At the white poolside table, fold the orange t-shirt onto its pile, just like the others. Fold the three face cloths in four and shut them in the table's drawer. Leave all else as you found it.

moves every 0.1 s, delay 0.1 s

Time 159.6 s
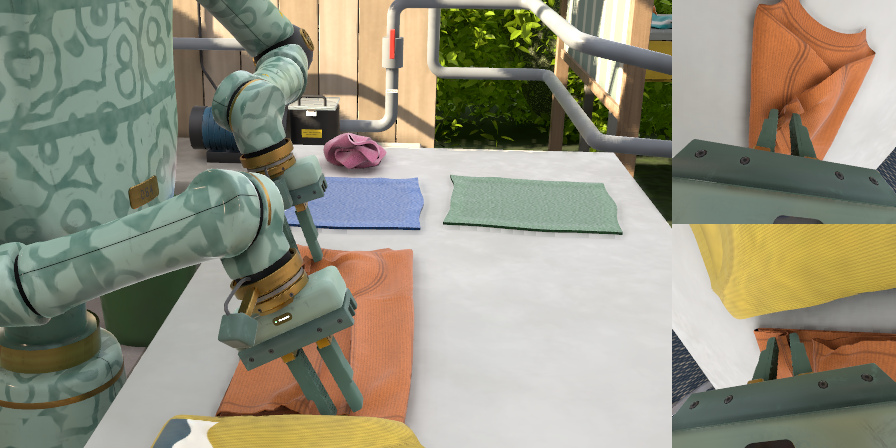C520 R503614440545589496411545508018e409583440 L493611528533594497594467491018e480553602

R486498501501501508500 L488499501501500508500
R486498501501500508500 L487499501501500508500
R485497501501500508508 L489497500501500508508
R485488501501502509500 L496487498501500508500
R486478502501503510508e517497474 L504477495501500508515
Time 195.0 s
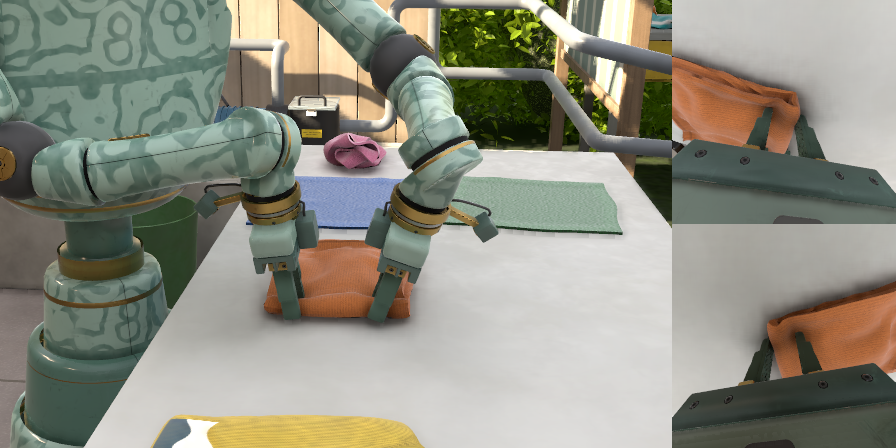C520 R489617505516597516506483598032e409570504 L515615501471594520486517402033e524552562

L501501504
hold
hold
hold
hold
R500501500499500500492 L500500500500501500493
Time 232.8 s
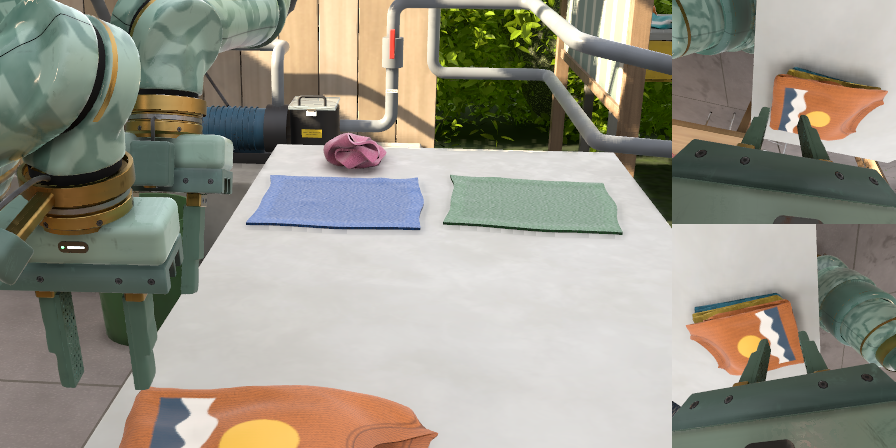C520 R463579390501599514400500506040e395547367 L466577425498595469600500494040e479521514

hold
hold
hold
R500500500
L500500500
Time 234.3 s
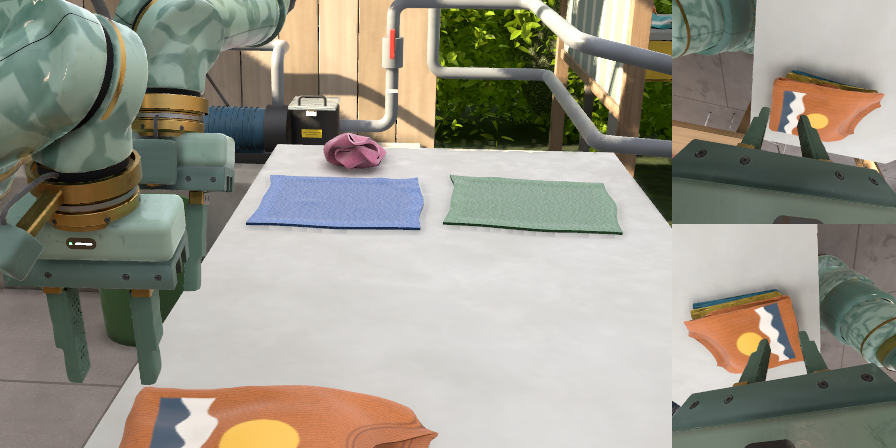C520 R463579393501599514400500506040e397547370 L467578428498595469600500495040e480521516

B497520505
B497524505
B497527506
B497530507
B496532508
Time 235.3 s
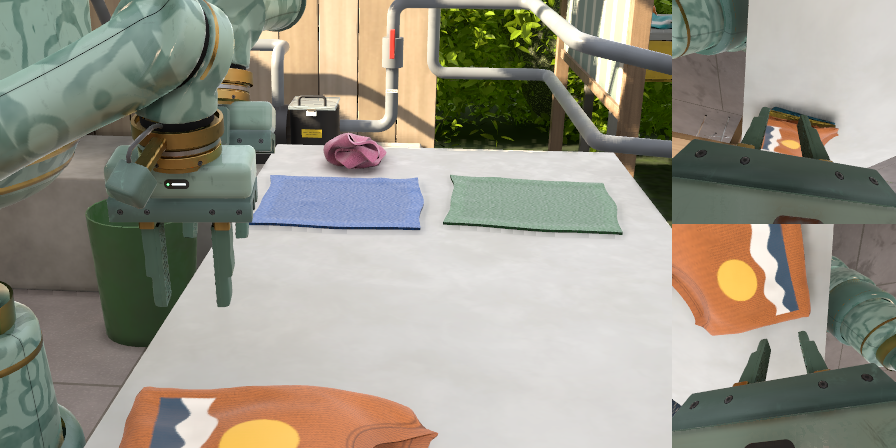C520 R473579427500599514400500501040e407547400 L474577462500595469600500500040e483521551

B494547511
B494549511
B494550512
B493552512
B493553512
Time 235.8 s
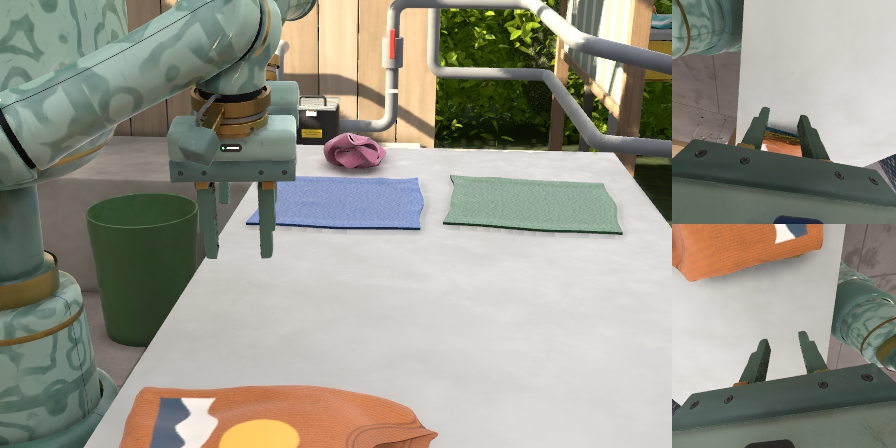C520 R479579455500599514400500497040e415547426 L479578490501595469600500504040e484521579

B493554512
B493554513
B493555513
B493555513
B493555513
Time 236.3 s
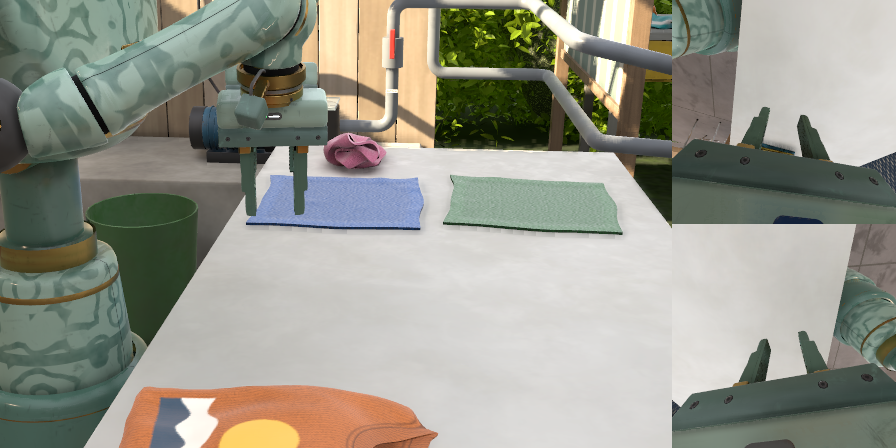C520 R485579487499599514400500492040e422547455 L483578522502595469600500508040e484521611

B493555513
B493555512
B493554512
B493553512
B493552512
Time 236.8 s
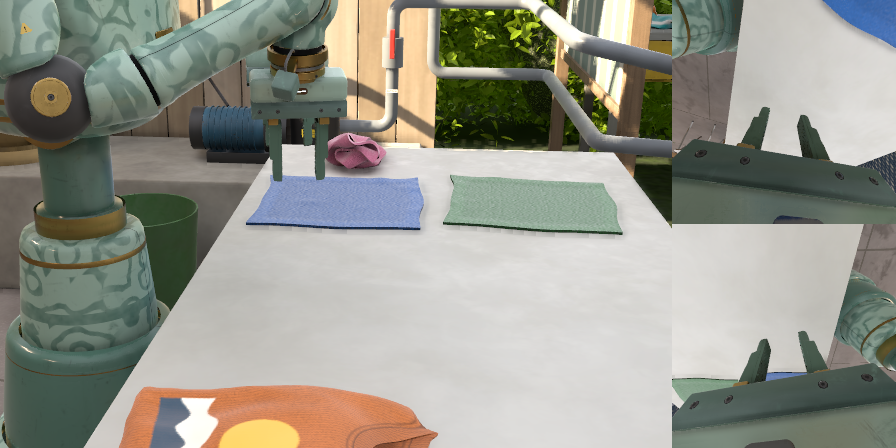C520 R490579520498599514401500487040e428547485 L486578555504595469599500513040e483521644

B493551512
B493549512
B494547511
B494546510
B495544510
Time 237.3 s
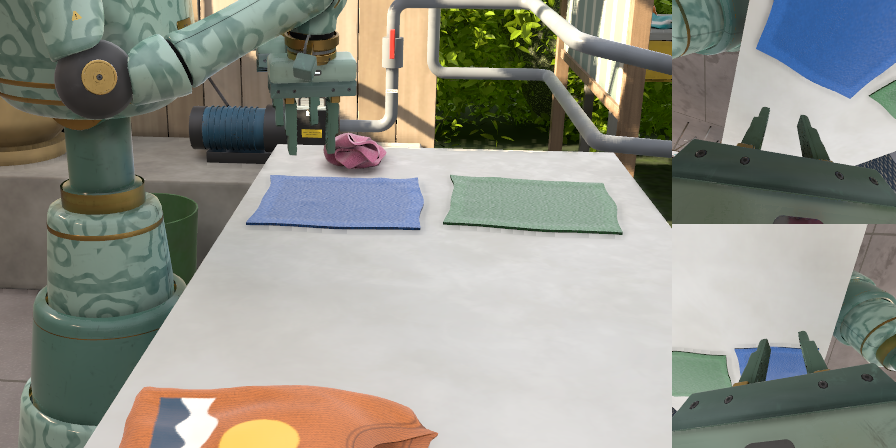C520 R492579551498599514401500483040e432547513 L487577585505595469599500517040e480521674

B495542510
B495539509
B495536508
B496533508
B496531507
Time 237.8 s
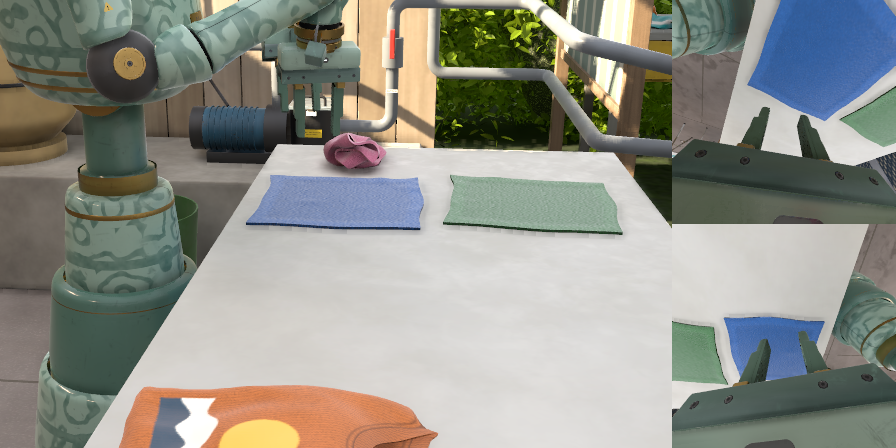C520 R493579575497599514402500480040e435547535 L487578610506595470598500521040e477521698

B496528506
B497525506
B498522505
B498518504
B498514503
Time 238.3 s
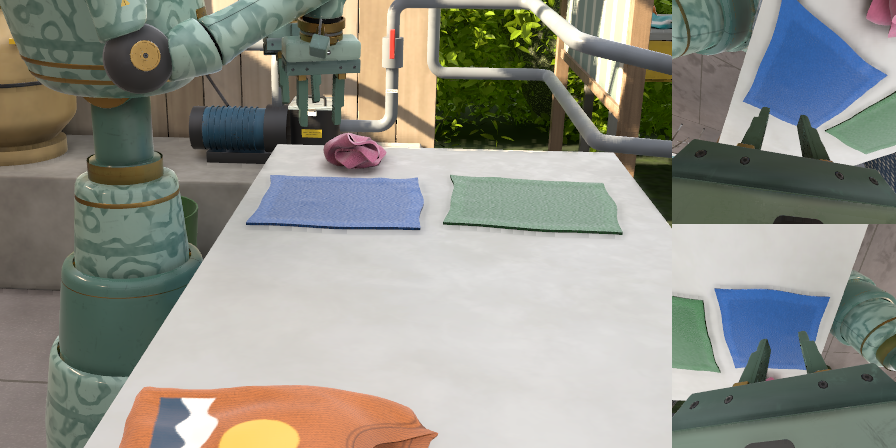C520 R494579592497599514403500477040e436547551 L487577626507595470597500523040e475521714

B499511503
B499508502
B499505501
hold
hold
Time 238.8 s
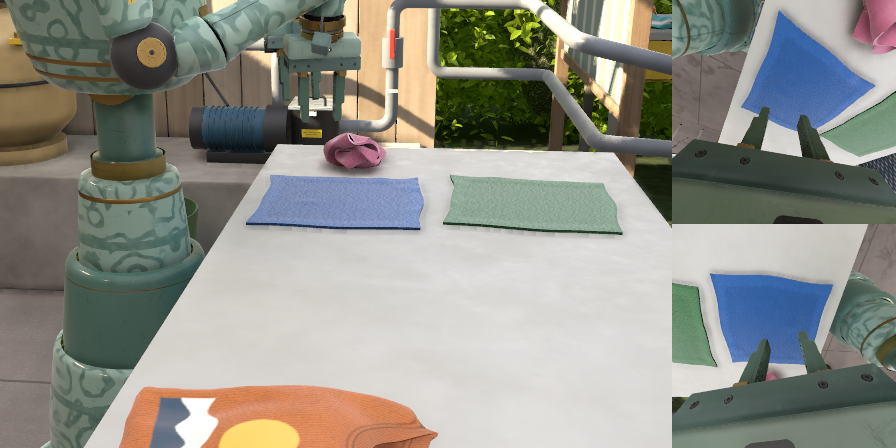C520 R494579598497599514403500476040e436547556 L487578632507595470597500524040e473521720

hold
hold
hold
hold
R500504500e500504500 L500504500e500504500
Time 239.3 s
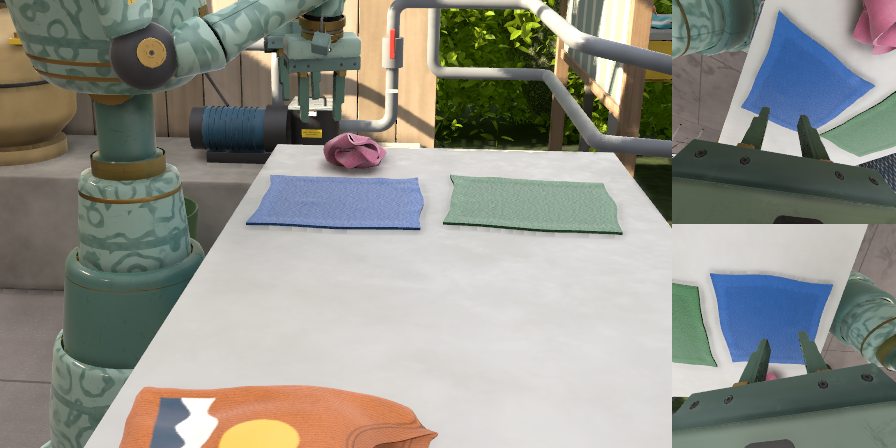C520 R494579598497599514403500476040e436547556 L487578632507595470597500524040e473521720

R500511500e500511500 L500511500e501511500
R499519500e500519500 L499519500e501519500
R500525500e499523501 L500524500e501524500
R500527500e498524503 L500527500e500525500
R500524500e499523501 L500524500e501523500
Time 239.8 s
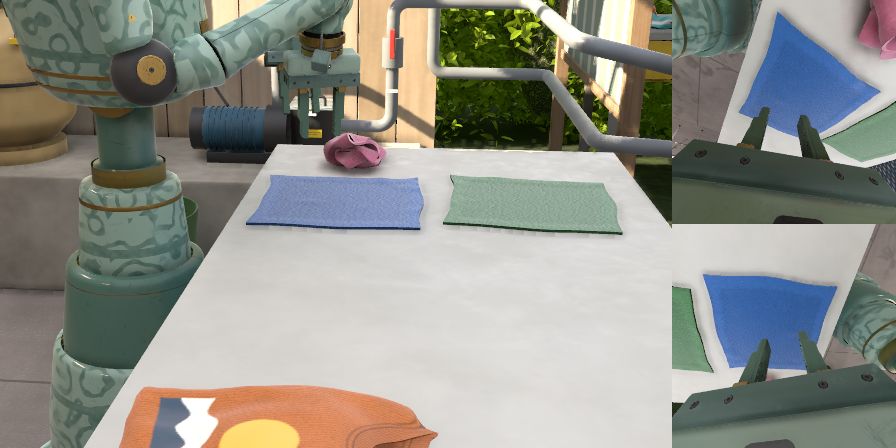C520 R494586598497599514403500476040e436554557 L487585632507595470597500524040e474528720

R499521500e501522499 L499521500e502522500
R499520500e502522498 L500520500e502522500
R500520500e502522498 L500520500e502523500
R500519500e503521498 L500519500e503522501
R500515500e505521495 L500515500e504521501
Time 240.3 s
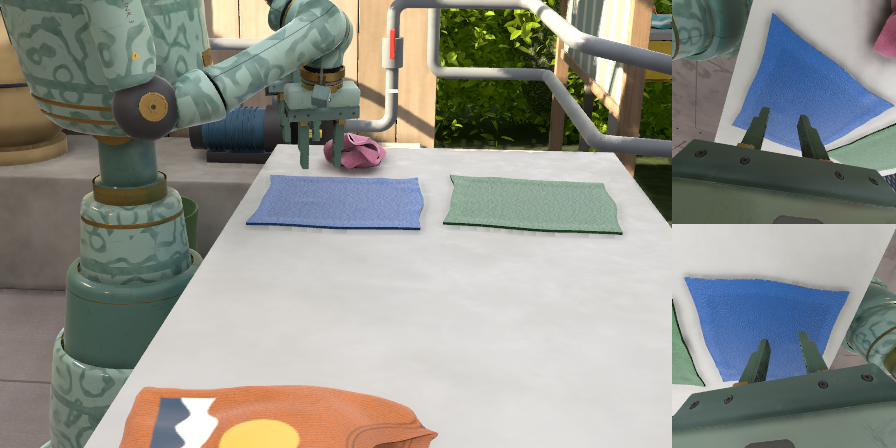C520 R494598598497599514403500477040e436566556 L487597632507595470597500524040e474541720

R500507500e505514495 Le503514501
L500501500
hold
hold
hold
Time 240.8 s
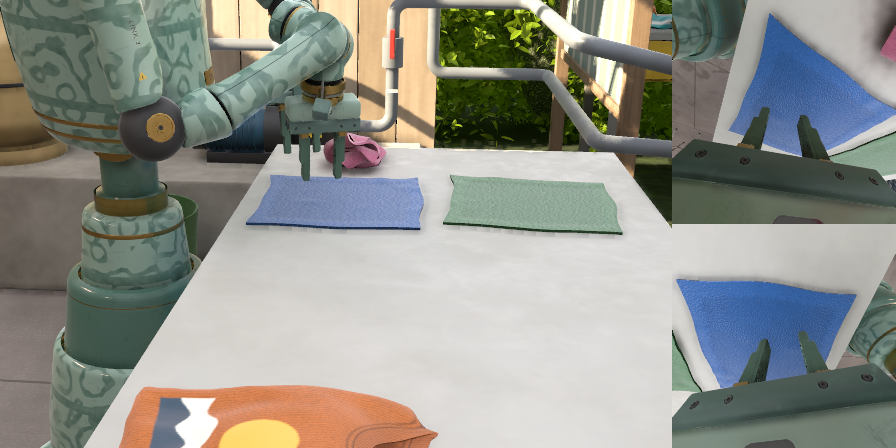C520 R494602598497599514403500476040e438572555 L487601632507595470597500524040e476546721

R506500499499502500500 L508500501502502500500
R513499497499503501500 L517499502503504501500
R518498496498504501500 L523499503504505501500
R520498496498505500500 L525499503505505501500
R520498496498506500500 L526499504505505501500
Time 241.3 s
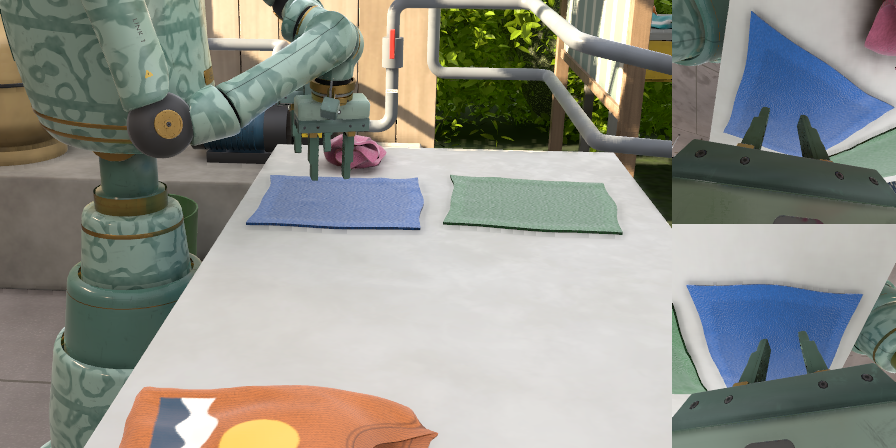C520 R498602597496599512402499480040e442571556 L493601633505596473598500519040e479544719

R521499495497506501500 L528499504505506501500
R523500495497506501500 L530500504506506501500
R524501495497506500500 L531501504506506501500
R524501495497506500500 L531502504506506501500
R523502495497506501500e517492508 L531503504506507501500
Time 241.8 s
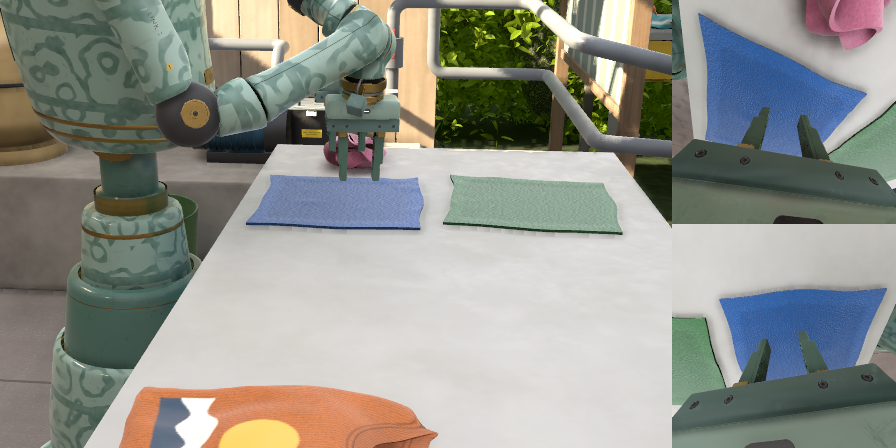C520 R510602595496600507400497491040e450568560 L508601635500599483600501509040e486539714

R523504495498506501500e517492509 L531504504506507501500
R523507495498506500500e515492512 L531506504506506501500
R521509496497506500500 L529508504506506501500
R519511496497506500500 L526510503506506501500
R515513497498505500500 L523513503505505501500
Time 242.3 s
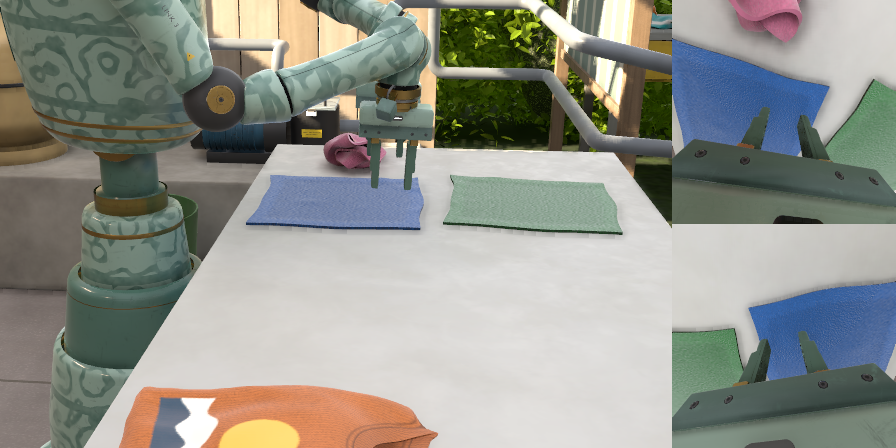C520 R523605592495600503400495502040e459563566 L525603637496600494600504497040e492536703

R512515497498504500500 L519516502504504500500
R508515499 L514518501
R504514500 L508518501501501500500
R501509500 L503511501
hold
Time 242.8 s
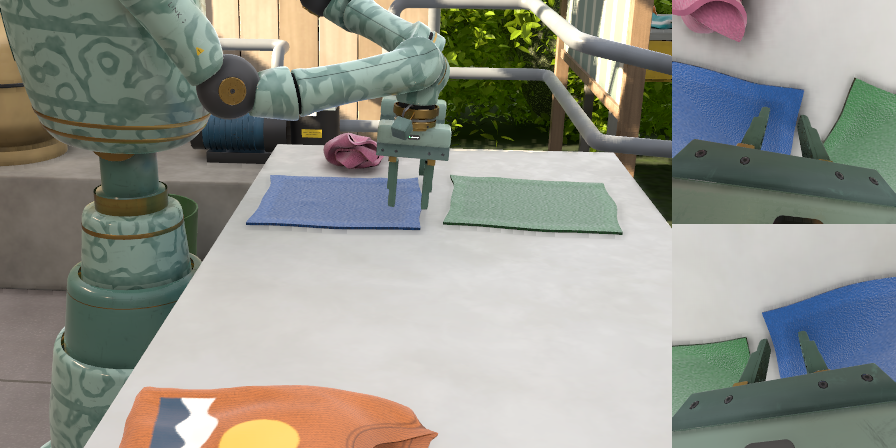C520 R529613591494600501401494508040e462561573 L534612638494600500599506491040e493538693

L499500499500500499500
R500499500
hold
R500499500500501500500
hold
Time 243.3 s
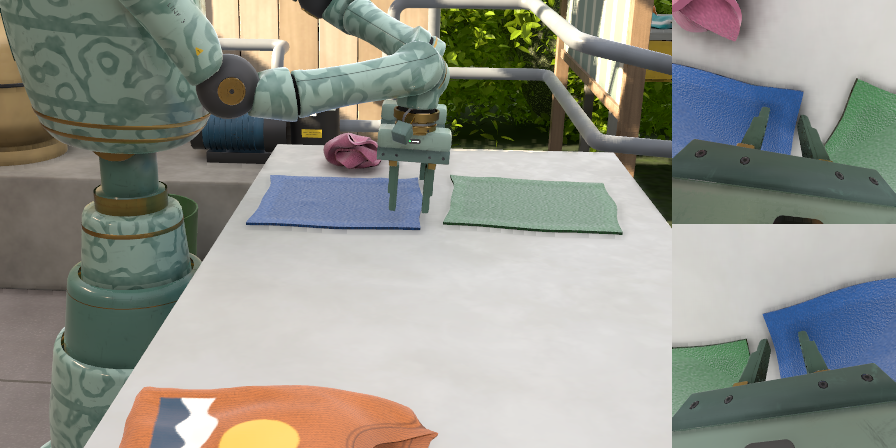C520 R529614591495600501400495508040e462561573 L534613638495600500599505491040e493538693

R500501500 L500501500
R500505500 L501504500
R501508500 L501506499
R501508500 L501507499
R501507500 L501507500
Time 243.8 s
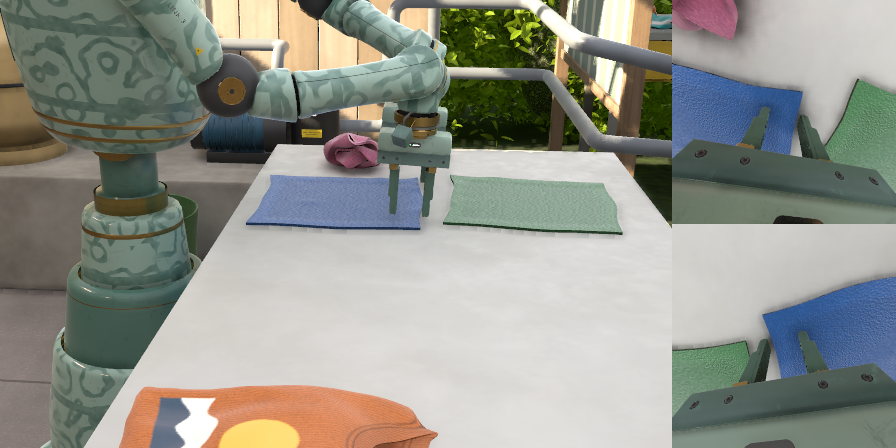C520 R529616591494600501401494509040e462561574 L534614638495600500599505491040e492539692

R501508500 L501507500
R501506500 L501506500
hold
hold
R499503500500500500496 L499502500500500500497
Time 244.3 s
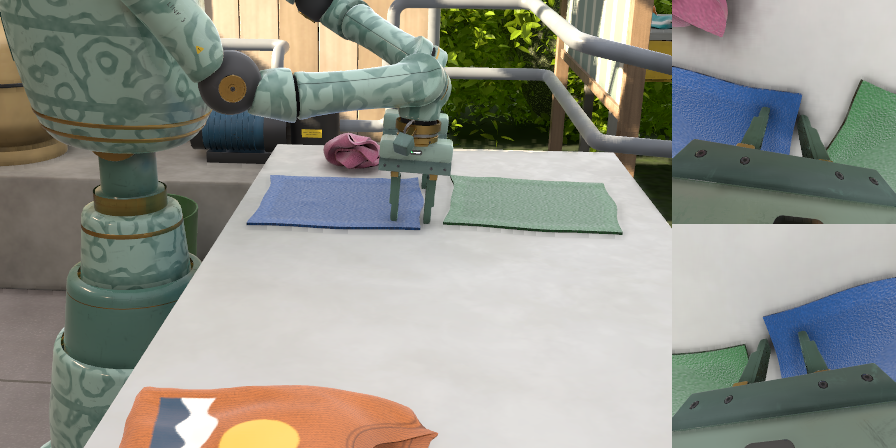C520 R530618591494600501401494509041e463560575 L535617638495600500599505491040e492540690

R497503500500500500490 L497502500500500500491
R496503500 L496502500
R496503499500500499492 L496502500500500500492
R495503499 L495502501
R496504499499500500495 L496502501500500500495
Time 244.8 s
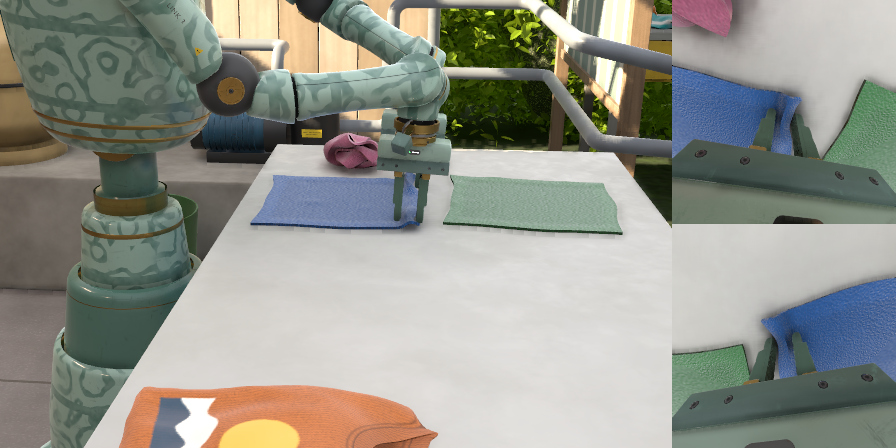C520 R529618591494600501401494509023e462561575 L534617638495600500599505491023e492540691

R495504500 L496502501
R495504500500500500494 L496502501500500500494
R495503500 L496502501
R495504499500500500496 L496502501500500500497
R495504499 L495502501
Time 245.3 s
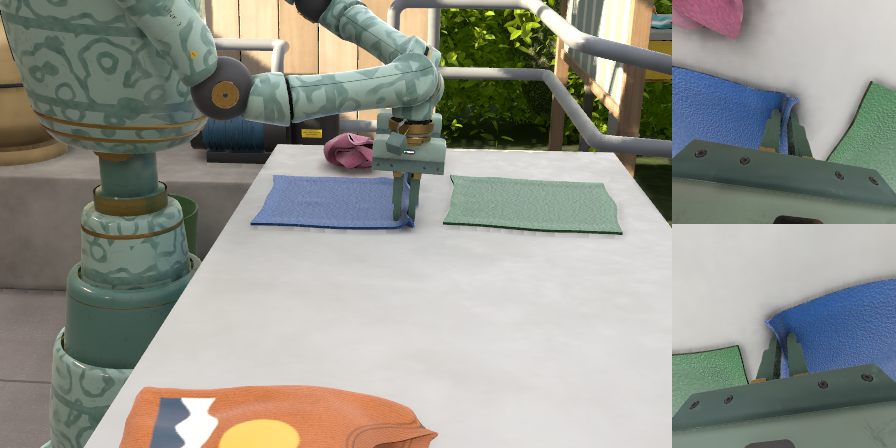C520 R527618591495600501401495509012e460562575 L532617638495600500599505491011e491541692

R495504500 L496502501
hold
hold
L499502500500500500495
hold
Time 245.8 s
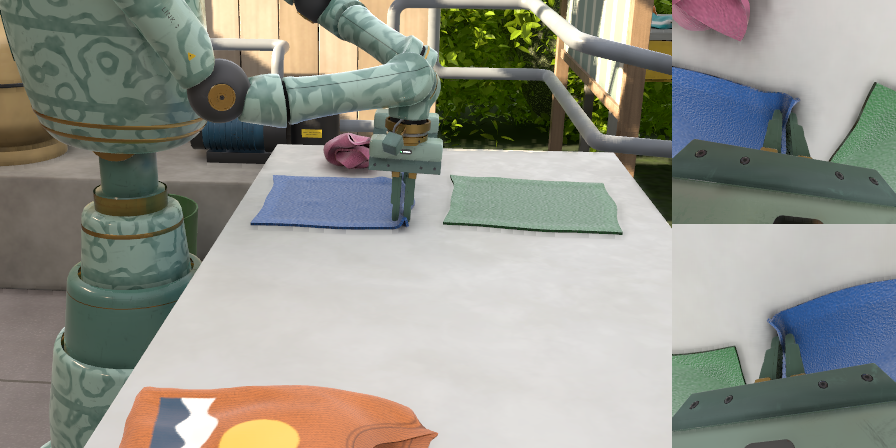C520 R526618592495600501401495509006e459563575 L531617638495600500599505491007e491541693

hold
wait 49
R497496499e499501494 L498495501
R496489499e499502491 L497488501
R495483500e499502491 L496482501
R493480501 L494479501
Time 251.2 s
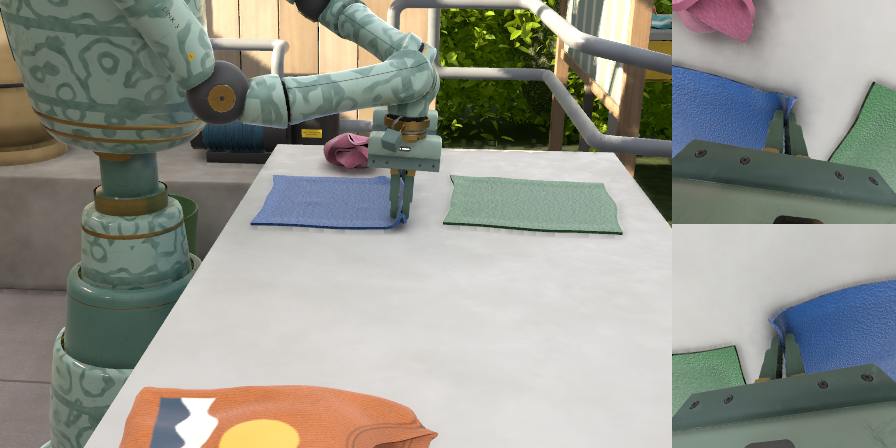C520 R525616591495600501401495509007e458563573 L530615639495600500599505491004e491540695

R490479500 L491479501
R488480501 L488479501
R485480501 L484479501
R481480502500500500500 L481480502500500500500
R477482502499500498500 L478482503500500498500
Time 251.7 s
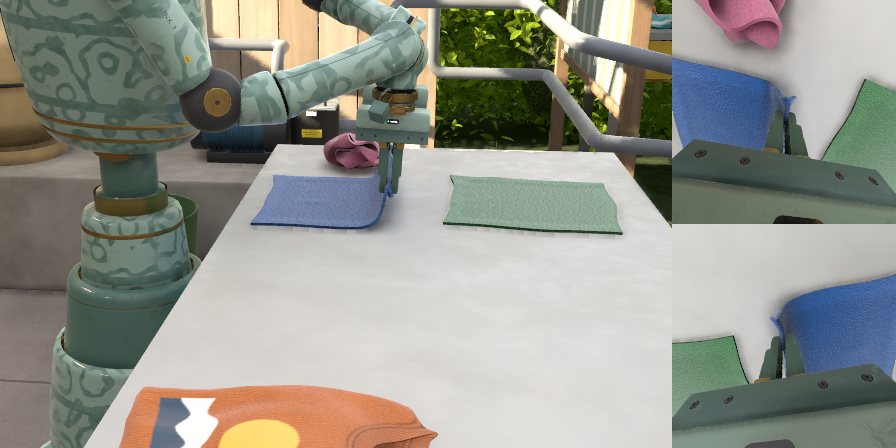C520 R520605592495600501401495509007e457565566 L525604639495600500599505491004e493536702

R475485502499500496500 L475484502500500496500
R473487502500500494500e482507480 L473486502500500494500
R471489503500500494500 L471489502500500493500
R470493503499500493500 L470492503499499493500
R470496503499500493500 L469495503499499493500
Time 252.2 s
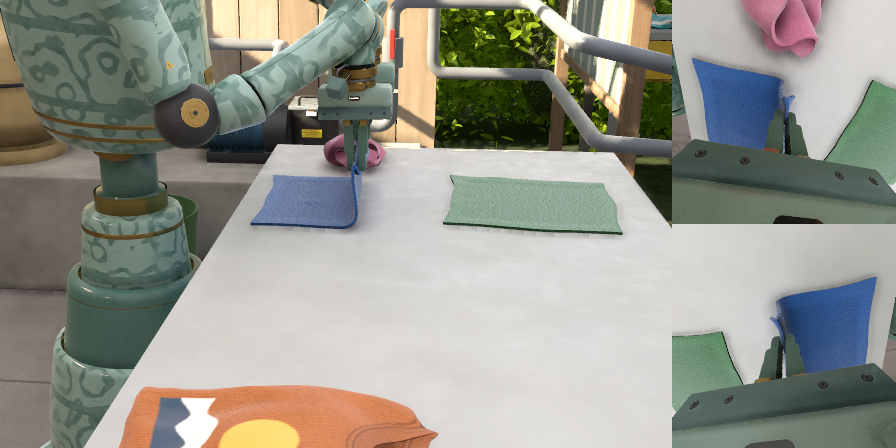C520 R506597593504600500400504509007e448568556 L512596640504600500600496491004e491533710

R470500502499500493500 L470499503499500493500
R470504502499500493500 L471503502499500493500
R472507502499500493500e461508502 L472506502500500493500
R474510503499499494500 L473509502500500493500
R477513502499499494500 L477511502499500493500
